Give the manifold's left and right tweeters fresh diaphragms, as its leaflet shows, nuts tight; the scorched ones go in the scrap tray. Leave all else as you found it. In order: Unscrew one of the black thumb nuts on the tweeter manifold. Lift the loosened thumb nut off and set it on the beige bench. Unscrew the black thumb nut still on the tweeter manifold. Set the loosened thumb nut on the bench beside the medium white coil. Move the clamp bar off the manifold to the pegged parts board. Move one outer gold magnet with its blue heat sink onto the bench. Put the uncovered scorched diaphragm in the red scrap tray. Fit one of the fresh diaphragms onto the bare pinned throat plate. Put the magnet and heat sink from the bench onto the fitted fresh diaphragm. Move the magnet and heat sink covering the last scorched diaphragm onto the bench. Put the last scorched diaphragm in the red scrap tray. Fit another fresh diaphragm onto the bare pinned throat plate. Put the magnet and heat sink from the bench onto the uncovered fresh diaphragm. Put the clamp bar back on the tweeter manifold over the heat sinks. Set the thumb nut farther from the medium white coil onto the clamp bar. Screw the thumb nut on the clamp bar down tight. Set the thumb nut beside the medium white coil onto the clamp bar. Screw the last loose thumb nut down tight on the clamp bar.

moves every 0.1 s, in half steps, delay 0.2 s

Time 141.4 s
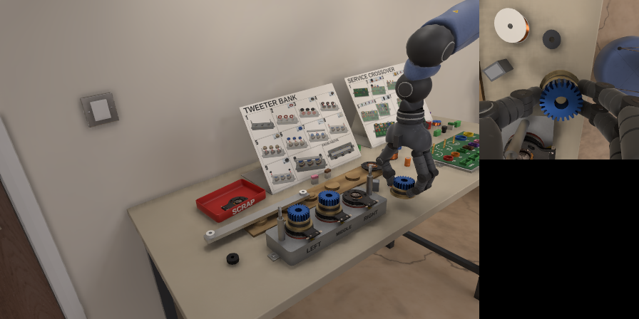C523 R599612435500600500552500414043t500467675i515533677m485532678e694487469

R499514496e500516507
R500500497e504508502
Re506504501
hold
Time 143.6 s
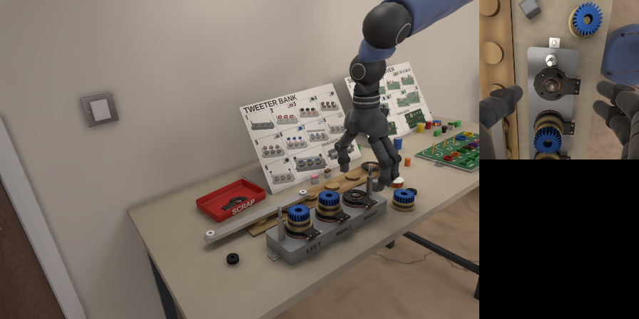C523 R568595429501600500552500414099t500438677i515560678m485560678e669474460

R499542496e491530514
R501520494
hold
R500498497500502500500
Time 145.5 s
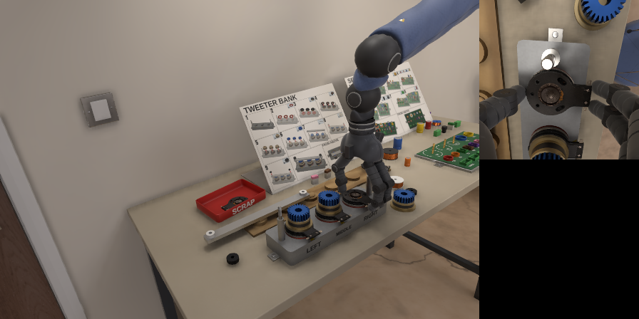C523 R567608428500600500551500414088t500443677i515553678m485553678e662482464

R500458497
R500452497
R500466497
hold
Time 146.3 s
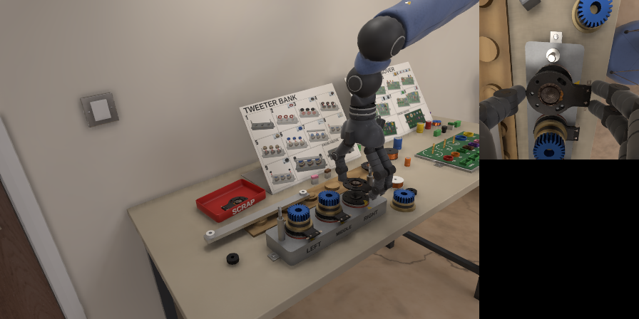C523 R567599429500600500551500414087t500443677i515553678m485553678e665478462

R451458513500528500500e473490487
R423472526500536500500e445502485
R401488537502542499500e423514486
R390500540502546499500e412522484
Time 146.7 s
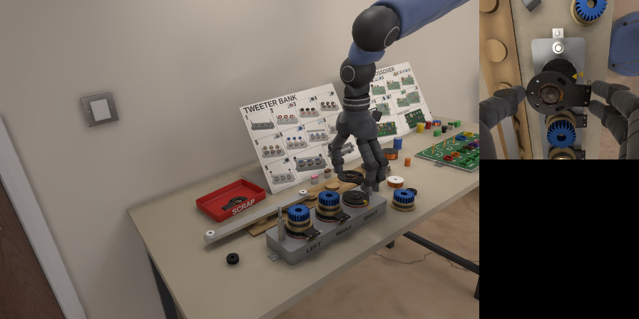C523 R560592431500600499536499407087t500443677i515553678m485553678e659475459

R390506540503546500500e408528482
R393506540503546500500e410530478
R392506538501546502500e406512462
R390506540504546502500e402508453
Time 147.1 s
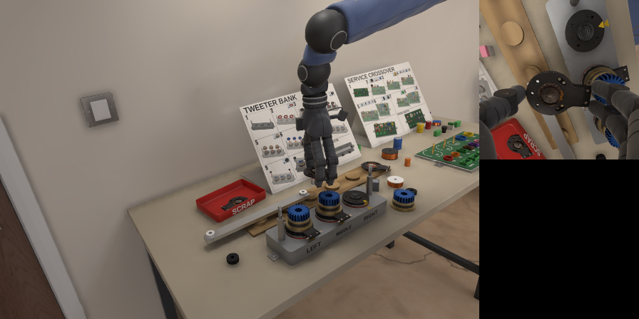C523 R536592441501600499503499400087t500443677i515553678m485553678e638480454

R388502539504546502500e401526455
R389506541504548502500e398546458
R390508542504548502500e393554451
R390506540504544502500e391558441
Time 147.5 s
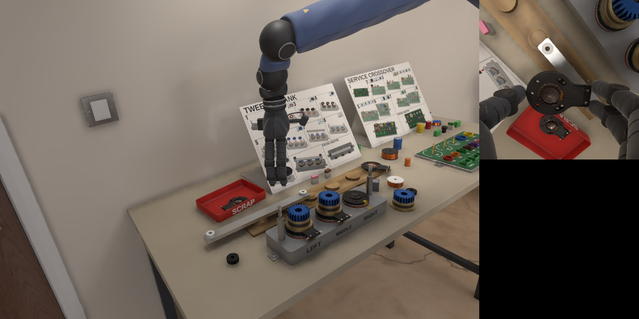C523 R515593448501600499472499404087t500443677i515553678m485553678e622482446

R404506535504540502500e396560437
R418510530503536500500e401564431
R428516527503532500500e405562423
R438532523504532502500e410568427
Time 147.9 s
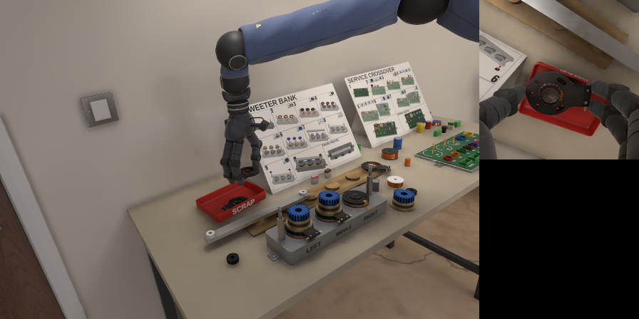C523 R489595459501600499439499421087t500443677i515553678m485553678e593496430

R452540515504528502500e431566442
R473540507504518502500e459548468
R492528503504510502500
R503512500
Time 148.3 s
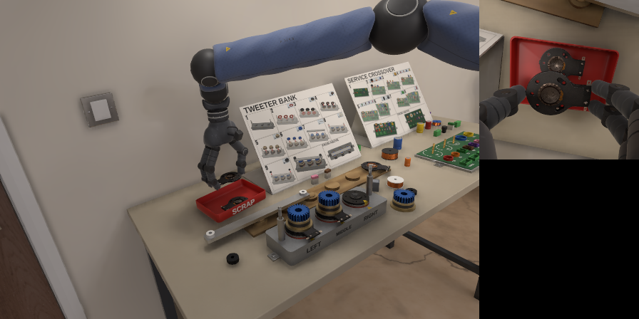C523 R478602463500600499424499435087t500443677i515553678m485553678e581506419

hold
hold
R502500496
R502506496
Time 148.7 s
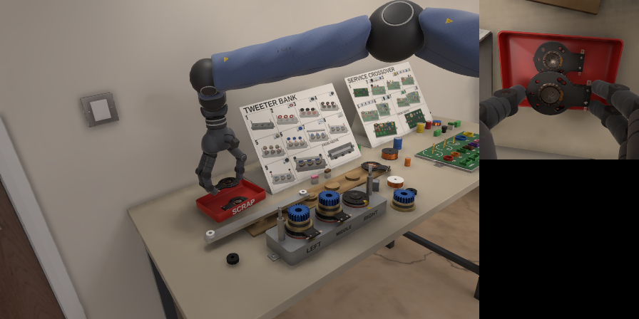C523 R476605464500600500421500438087t500443677i515553678m485553678e580508419

R500524497
R499540498
R500544497
R502538496
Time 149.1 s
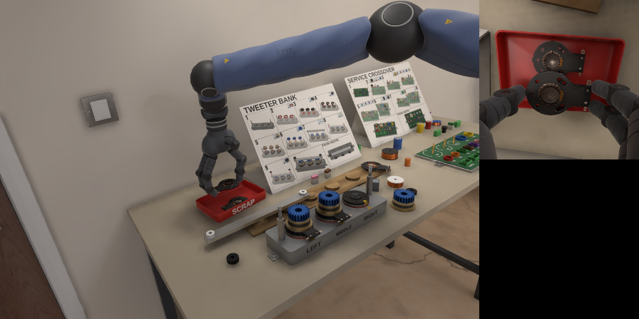C523 R476608463500600500421500438087t500443677i515553678m485553678e580509420

R503528498
R503518498
hold
hold
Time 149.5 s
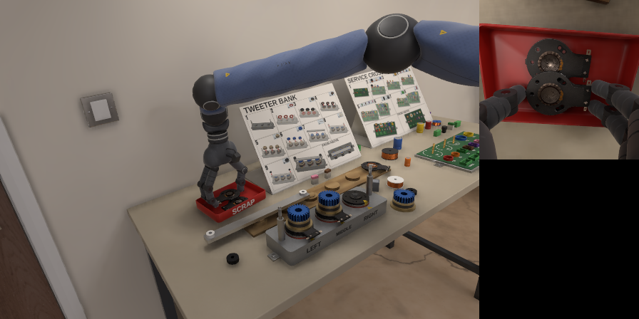C523 R476617464500600500421500438087t500443677i515553678m485553678e580515421

hold
R502502496500502497500t500503500i500497500m500497500
Rt500501500i500499500m500499500
Rt500499500i500501500m500501500
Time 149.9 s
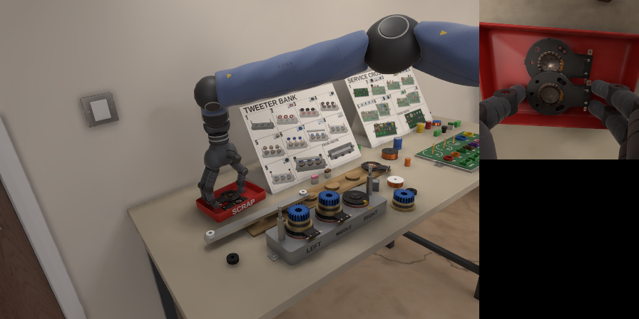C523 R476618464499600500421499439087t500443677i515553678m485553678e580515421

R503498498t500498500i500503500m500503500
R504478495t500497500i500504500m500504500
R509456489502498499500t500495500i500507500m500507500
R527442468500490500500t500497500
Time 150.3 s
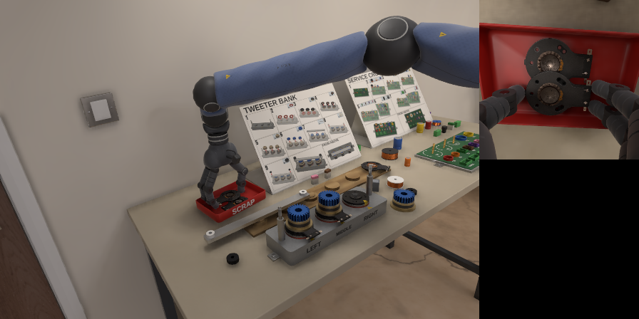C523 R476618464500600500421500439090t500441677i515554678m485554678e580515421

R548446450500482500500t500499500e554428540
R568464444500472500500e572426552
R582480443499464498500
R596490458497458500500
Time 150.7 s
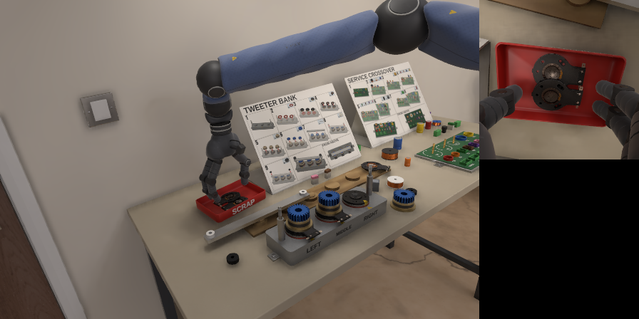C523 R481608458500600501425500434100t500438677i515560678m485560678e588502427

R610492475497454500500
R620492495497452500500
R620490512496452498500e597458549
R620492527498452497500e594462541
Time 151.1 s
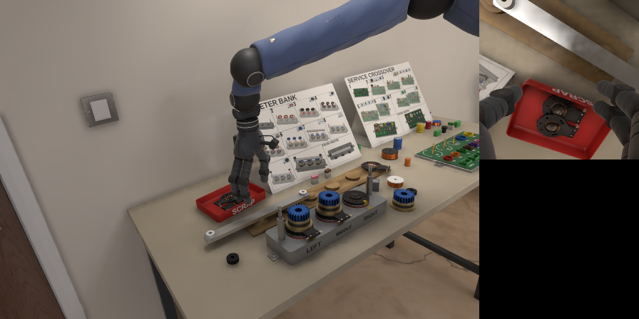C523 R505605449499600501453501412100t500438677i515560678m485560678e616486444

R618492533499452498500e596466537
R615494540499452498500e595470533
R614492546499452498500e594472528
R612492545499452498500e592476525
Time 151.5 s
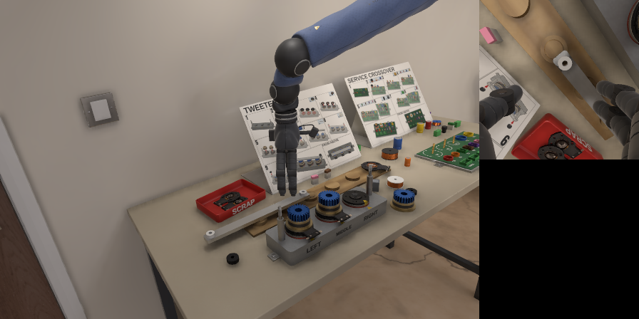C523 R528604455499600501483501401100t500438677i515560678m485560678e633478450

R612492545499452498500e591478520
R611492548499454498500e589478514
R611490548499454498500
R608490548500452500500
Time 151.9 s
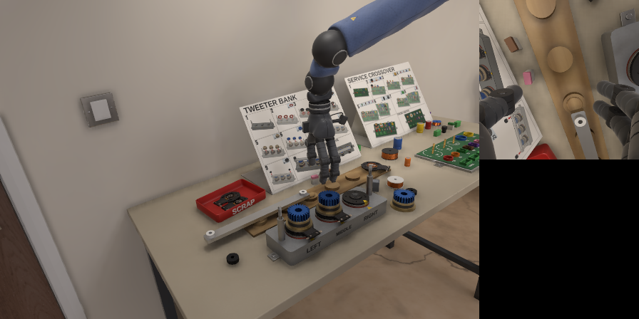C523 R553603465499600500521501402100t500438677i515560678m485560678e655471456

R610492549502452499500e588486506
R610492549500454497500e582484500
R608492548500454497500e583488499
R598500543502456499500e581510510
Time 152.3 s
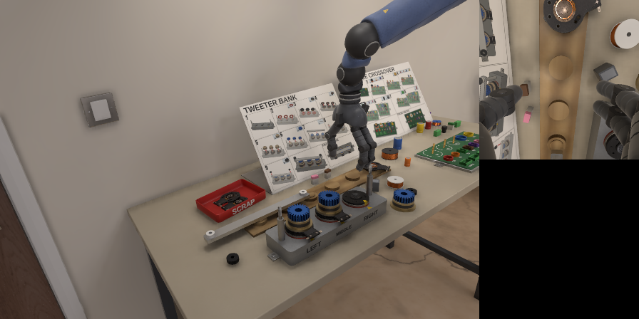C523 R581601478499600500558501418100t500438677i515560678m485560678e682466457

R582514535500462500500e576542527
R554526523499474498500e555558535
R524532510500484497500e526560533
R504520499502492499500e506542523
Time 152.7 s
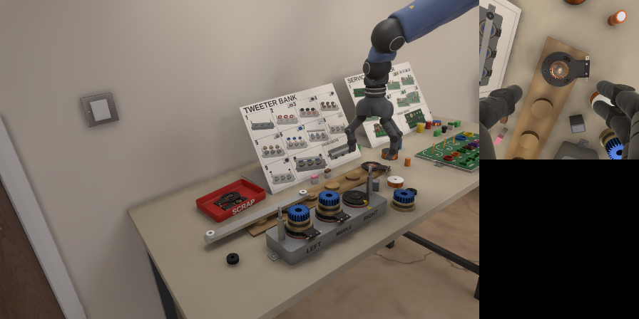C523 R599602486499600500579501438100t500438677i515560678m485560678e697469459

R500506497502498499500e498520511
Re496508505
hold
R499498498
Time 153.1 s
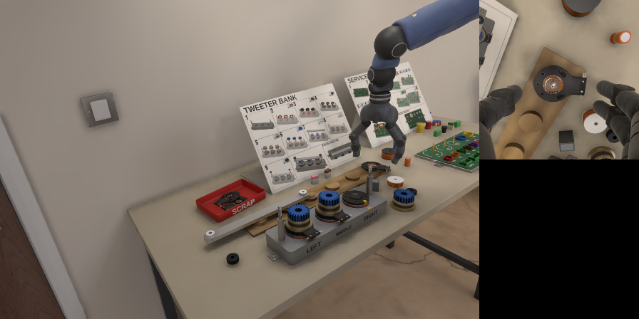C523 R602607488499600500583500445100t500438677i515560678m485560678e701477464

R499514498e497522512
R500536500e498548524
R503544500502502499500e504562529
R502536499e508564529
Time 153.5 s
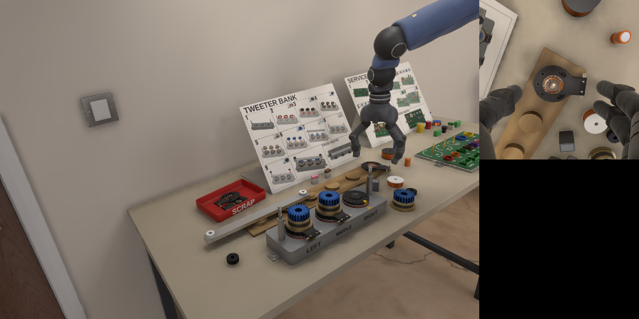C523 R602609488499600500583500444100t500438677i515560678m485560678e701478465

R499518496500500500500e507546520
R499504496
hold
hold
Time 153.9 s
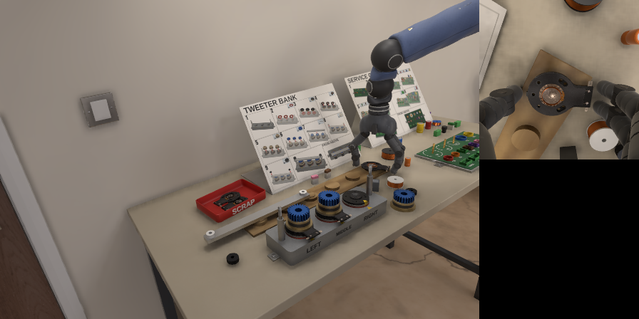C523 R602617489500600500583500444100t500438677i515560678m485560678e702489470

R500498497t500503500i500499500m500499500
Rt500507500i500491500m500495500
Rt500506500i500490500e503518508
Rt500503500i500495500m500495500
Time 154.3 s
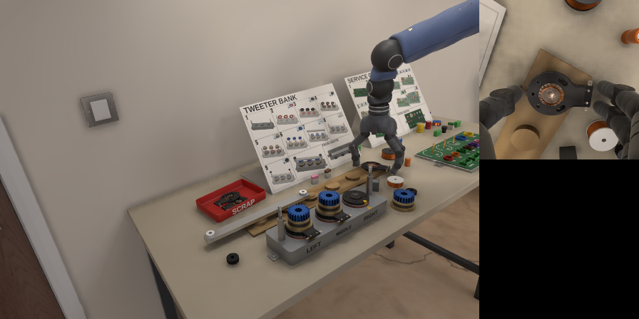C523 R602617488500600500583500444099t500438677i515560678m485560678e702490470

Rt500496500i500501500m500495500
R498494497i500501500m500495500
Rt500499500i500498500m500499500
Rt500505500i500495500m500497500
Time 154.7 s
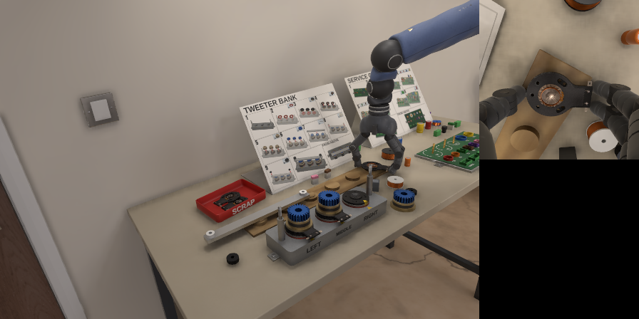C523 R602617489500600500583500444090t500442677i515554678m485555678e703491471

Rt500507500i500494500
R500490497t500501500i500499500m500499500e502512503
R500478497t500503500i500498500m500496500e508514504
R500464497t500505500i500496500m500495500e508504501
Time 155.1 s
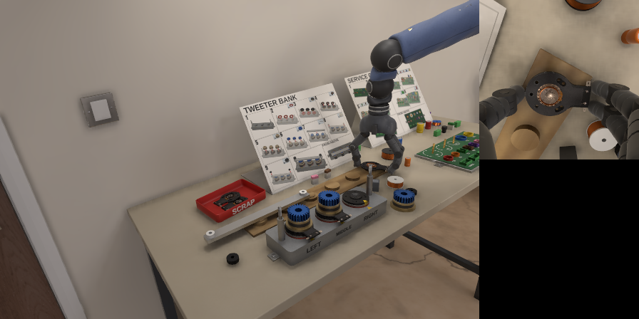C523 R602617488500600500583500444088t500442677i515552678m485553678e703492471

R499452498e506488495
R500460497t500506500
R500480497i500496500m500495500
R500494497
